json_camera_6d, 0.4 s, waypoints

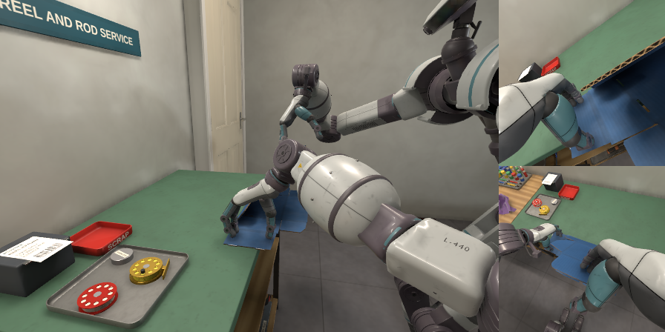R 190 -82 859, 41 87 -27, -85 48 23, 78, tips 22 9 153, 30 107 155, 6 107 155. L 5 184 718, 0 96 28, 97 6 -23, 80, tips 20 -6 153, 29 -106 155, 6 -108 154. Base. Camera 1211, -1 -96 -27
{"right": {"position": [0.190, -0.082, 0.859], "rotation": [-0.328, -0.136, -0.935, -0.849, 0.476, 0.229], "gripper": 0.078, "thumb": [0.022, 0.009, 0.153], "index": [0.030, 0.107, 0.155], "middle": [0.006, 0.107, 0.155]}, "left": {"position": [0.005, 0.184, 0.718], "rotation": [0.237, -0.271, 0.933, 0.972, 0.062, -0.229], "gripper": 0.080, "thumb": [0.020, -0.006, 0.153], "index": [0.029, -0.106, 0.155], "middle": [0.006, -0.108, 0.154]}, "base": [0.000, 0.000, 0.000]}

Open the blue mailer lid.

{"right": {"position": [0.179, -0.022, 0.877], "rotation": [-0.366, -0.084, -0.927, -0.765, 0.594, 0.248], "gripper": 0.077, "thumb": [0.022, 0.010, 0.153], "index": [0.030, 0.107, 0.155], "middle": [0.006, 0.106, 0.154]}, "left": {"position": [0.005, 0.200, 0.723], "rotation": [0.236, -0.265, 0.935, 0.972, 0.060, -0.229], "gripper": 0.081, "thumb": [0.021, -0.008, 0.154], "index": [0.029, -0.109, 0.155], "middle": [0.006, -0.110, 0.155]}, "base": [0.000, 0.000, 0.000]}
